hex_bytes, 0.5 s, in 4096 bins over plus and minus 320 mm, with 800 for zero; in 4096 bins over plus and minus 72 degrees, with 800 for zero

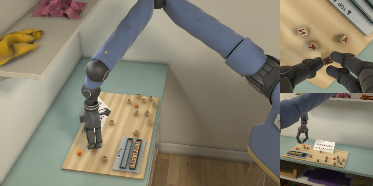R -202 1035 1111, -4 99 -12, 42 -9 -90, 7, tips 0 -16 175, 15 16 178, -15 10 176. Base. Camera 1920, 0 57 82, 100 -1 0

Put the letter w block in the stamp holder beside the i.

9698277EA76789F223FFF800800800800800800800800800800800800
